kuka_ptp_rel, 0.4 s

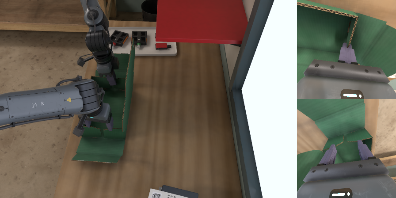R joints 22 41 -68 93 -50 -37 24, 306 -165 92, 1 18 -98, -100 2 0, 68. L joints 7 23 -64 86 -16 -64 86, 290 73 50, 18 1 -98, -9 100 0, 2. Torso joints 742. Base. Camera 568 -713 937, -11 63 -77, 99 17 0

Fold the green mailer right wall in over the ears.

R: PTP_REL {A1 -9.51, A2 7.48, A3 9.64, A4 7.04, A5 7.93, A6 -0.32, A7 23.77}
R: GRIP(60.5)
L: PTP_REL {A1 0.16, A2 -0.23, A3 -0.33, A4 -0.73, A5 0.39, A6 0.44, A7 -0.14}
L: GRIP(0.0)
